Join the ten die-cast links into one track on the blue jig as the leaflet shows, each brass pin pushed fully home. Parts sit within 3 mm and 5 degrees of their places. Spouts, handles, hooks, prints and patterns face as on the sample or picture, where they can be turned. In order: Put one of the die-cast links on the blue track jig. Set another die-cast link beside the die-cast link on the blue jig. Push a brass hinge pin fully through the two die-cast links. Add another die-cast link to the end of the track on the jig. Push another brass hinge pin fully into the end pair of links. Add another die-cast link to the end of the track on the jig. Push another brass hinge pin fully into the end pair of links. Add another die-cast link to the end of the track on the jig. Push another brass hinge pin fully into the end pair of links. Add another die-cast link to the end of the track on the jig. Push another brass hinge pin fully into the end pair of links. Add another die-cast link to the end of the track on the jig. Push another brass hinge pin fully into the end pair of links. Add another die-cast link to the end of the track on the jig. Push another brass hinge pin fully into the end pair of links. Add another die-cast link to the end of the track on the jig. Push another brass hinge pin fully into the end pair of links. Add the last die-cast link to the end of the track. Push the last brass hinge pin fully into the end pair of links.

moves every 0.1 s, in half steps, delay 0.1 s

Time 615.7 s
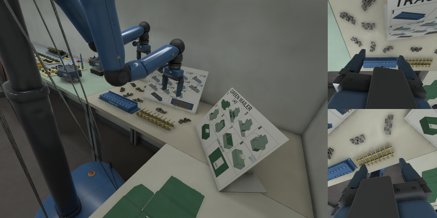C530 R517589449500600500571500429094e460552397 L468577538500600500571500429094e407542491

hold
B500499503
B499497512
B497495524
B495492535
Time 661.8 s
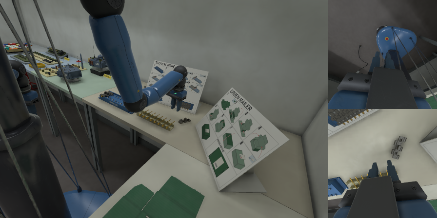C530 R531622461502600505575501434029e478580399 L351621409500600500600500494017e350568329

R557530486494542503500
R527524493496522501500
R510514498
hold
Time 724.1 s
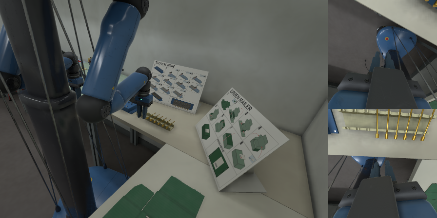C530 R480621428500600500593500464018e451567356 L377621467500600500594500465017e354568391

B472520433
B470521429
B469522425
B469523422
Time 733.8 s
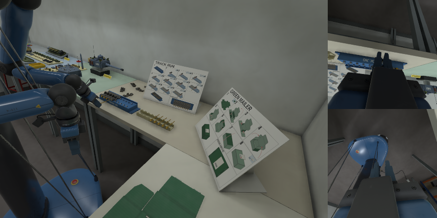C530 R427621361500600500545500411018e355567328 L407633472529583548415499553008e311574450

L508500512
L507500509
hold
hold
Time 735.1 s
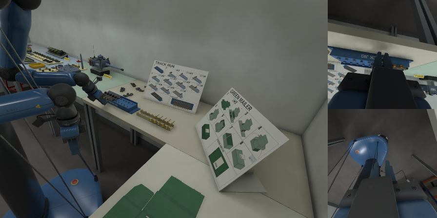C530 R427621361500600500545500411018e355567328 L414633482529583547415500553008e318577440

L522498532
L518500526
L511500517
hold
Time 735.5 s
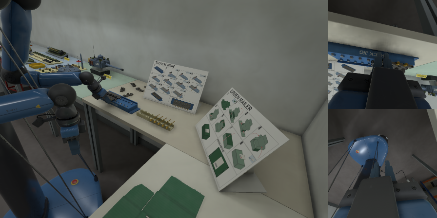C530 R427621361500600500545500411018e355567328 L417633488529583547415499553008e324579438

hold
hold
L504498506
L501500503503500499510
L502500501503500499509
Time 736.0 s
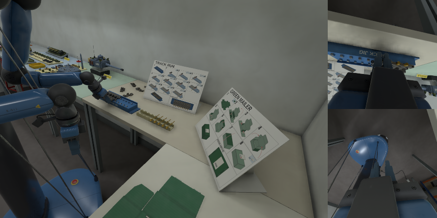C530 R427621361500600500545500411018e355567328 L417633488529583547415499553008e324579437

hold
hold
L501500503500498500500
hold
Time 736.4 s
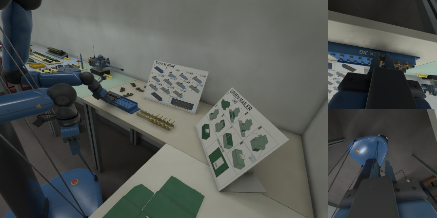C530 R427621361500600500545500411018e355567328 L418633488530583548416499554017e324579438

L500498500
hold
hold
L496486494
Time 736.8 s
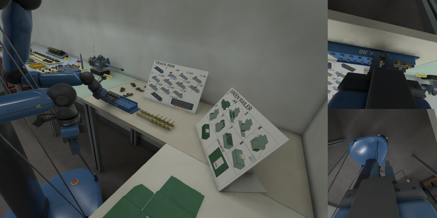C530 R427621361500600500545500411018e355567328 L418633488529583548415499553017e324579438

L493470489
L490452488498498499500
L488440493496496500511
L490444520489492500500
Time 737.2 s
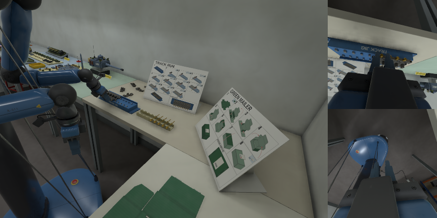C530 R427621361500600500545500411018e355567328 L416626486529583548415500552017e322578438

L498458551481484499500
L510478576477480500500
L515496591475478504500
L514502599475476504500
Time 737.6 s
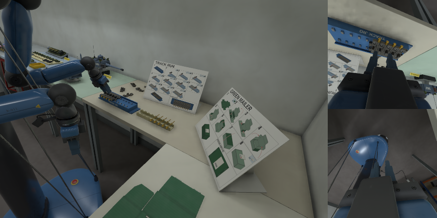C530 R427621361500600500545500411018e355567328 L416617496525588540410506543028e333581434

L514500599475474504500
L514500599477474504500
L513500597479474505500
L513500597478474507500
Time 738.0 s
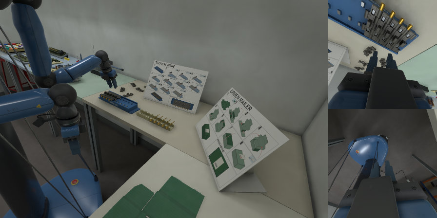C530 R427621361500600500545500411018e355567328 L419618518516595526403510523028e356585448

L515502597478474509500
L515508597479474509500
L514518595480474508500
L513534586482476508500
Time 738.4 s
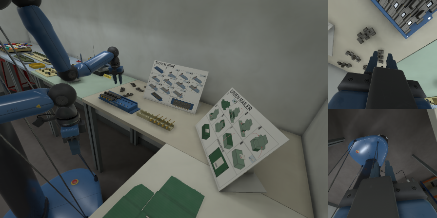C530 R427621361500600500545500411018e355567328 L422619540507599511400506502028e373580471

L510546570486480508500
L505540543493488506500
L502528518497494501500
L502514505500498500500
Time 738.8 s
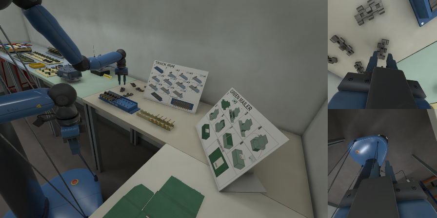C530 R427621362500600500545500411018e355567328 L424627555500600500401500487028e381571488

hold
hold
hold
L499514497
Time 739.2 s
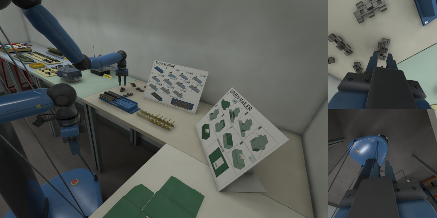C530 R427621361500600500545500411018e355567328 L424629556500600500401500486028e382570489

L499524497500502500500
L499528497
L501528498503502499500
L501522498
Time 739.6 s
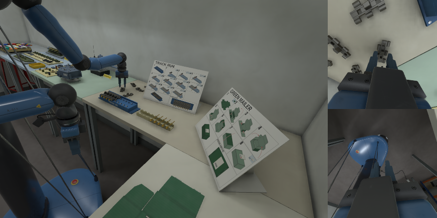C530 R427621361500600500545500411018e355567328 L424633556500600500401500487028e382571488

L500514500500500500500
L500506500
hold
L500500500500500500472
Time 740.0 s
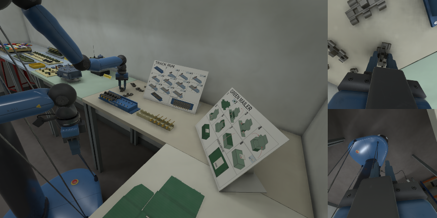C530 R427621361500600500545500411018e355567328 L424637555500600500401500487028e381571488

L500498500
hold
hold
hold
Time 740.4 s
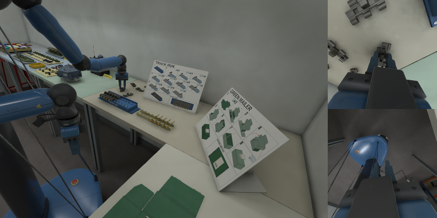C530 R427621361500600500545500411018e355567328 L424637555500600500401500487017e381571488

hold
hold
hold
L500486500
L500470496500502500500
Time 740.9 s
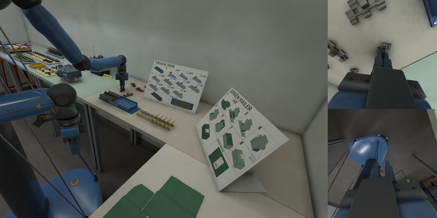C530 R427621361500600500545500411018e355567328 L424637555500600500401500487007e381571488

L504452478500508500500
L507438458500514500500
L508438433500520500500
L511448414500526500500
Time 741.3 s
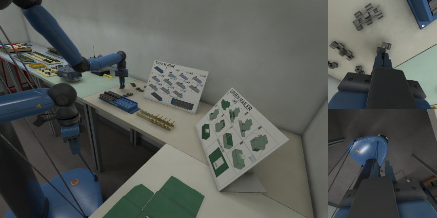C530 R427621361500600500545500411018e355567328 L425627551500600501400500493007e380573484

L514468405499530502500
L514488405497532501500
L512498404498532499500
L512500404498532499500
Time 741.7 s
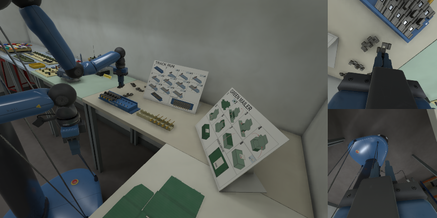C530 R427621361500600500545500411018e355567328 L428619531500600501401500515007e377579472

L514500405499532502500
L514500405500532500500
L514500405498530499500
L512500411498528499500
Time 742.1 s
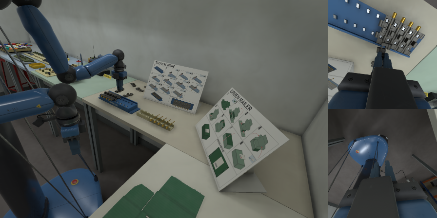C530 R427621361500600500545500411018e355567328 L431619510500600501408500539007e371583460

L509500431500522500500
L507502453500516500500
L505510476
L502516494
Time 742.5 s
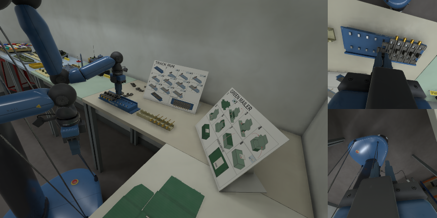C530 R427621361500600500545500411018e355567328 L433620494500600501416500554007e367584454

L500518500
L500516500
L500510500
hold
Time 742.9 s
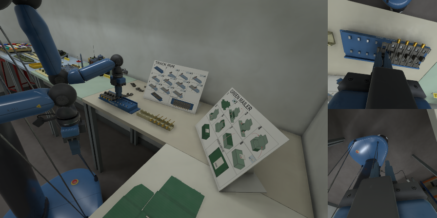C530 R427621361500600500545500411018e355567328 L433623493500600501416500554007e366584453

hold
hold
L497502501500502500500
L495504502
L496506500
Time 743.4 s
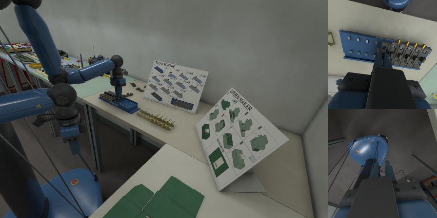C530 R427621361500600500545500411018e355567328 L433624493500600501416500555007e366584453

L498510499
L498512499
L500510500
L500510500
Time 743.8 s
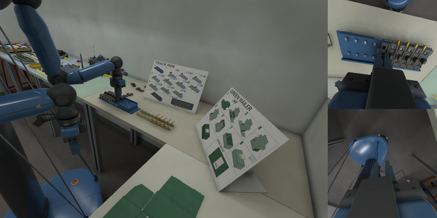C530 R427621361500600500545500411018e355567328 L432626493500600501417500555007e365584453

L500510500
L500506500
hold
hold
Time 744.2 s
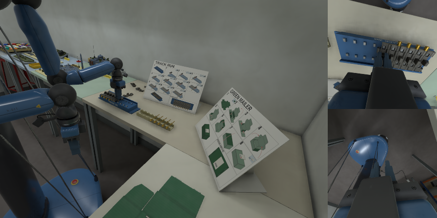C530 R427621361500600500545500411018e355567328 L433628493500600501417500555007e365584453

L500502500500500500511
hold
hold
hold
hold
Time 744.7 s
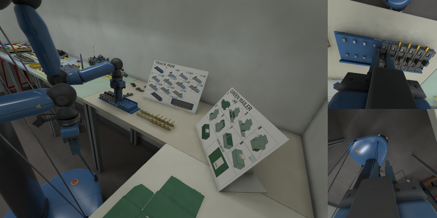C530 R427621361500600500545500411018e355567328 L433629493500600501417500555018e365584453

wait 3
L500484500
L500468500
L503458497
L511458489503500499500
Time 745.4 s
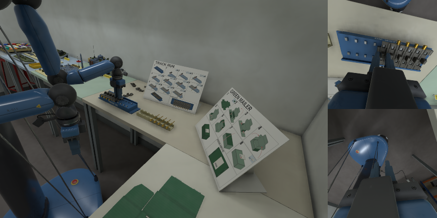C530 R427621361500600500545500411018e355567328 L433625493501600501417500555018e365584453

L531472473506500496500
L553488456511500493500
L566498444514500490500
L575500436518500487500
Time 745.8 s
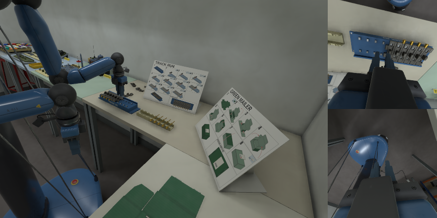C530 R427621361500600500545500411018e355567328 L439619487503600506417500555018e368584453

L578498433518500487500
L576498433518500487500
L576498432518500487500
L576498433518500487500
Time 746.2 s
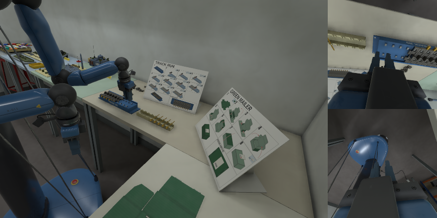C530 R427621361500600500545500411018e355567328 L456619473512597519417500555018e373583450

L578498433516500487500
L578500433515500489500
L576506433517500489500
L576514433518500487500
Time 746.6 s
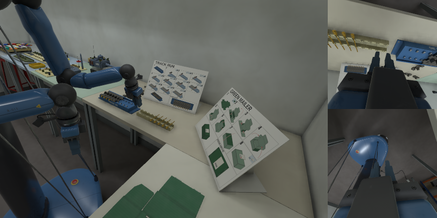C530 R427621361500600500545500411018e355567328 L474619458521592532416500555018e383581445

L569530440515500489500
L557542451512500490500
L535538468
L514528486503502497500
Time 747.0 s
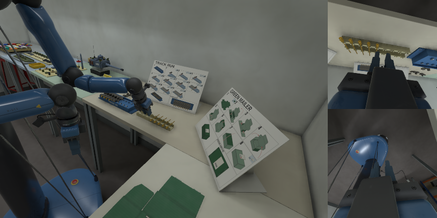C530 R427621361500600500545500411018e355567328 L489625445528586543416500554018e395575438

L503514497
hold
hold
hold
